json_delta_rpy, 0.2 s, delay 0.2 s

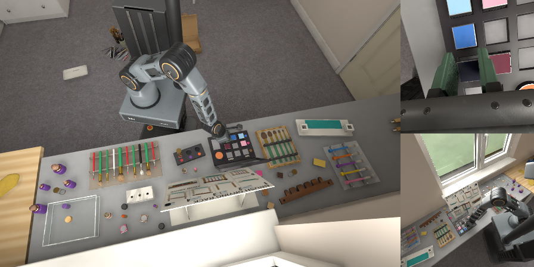R 166 453 826, -18 47 -86, 93 37 0, 29. Base. Camera 633 385 1804, -43 -7 -90, -17 98 1

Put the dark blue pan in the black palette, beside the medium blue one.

{"arm": {"position": {"x": -0.2, "y": 0.0, "z": -3.6}, "grip": 0.47}}
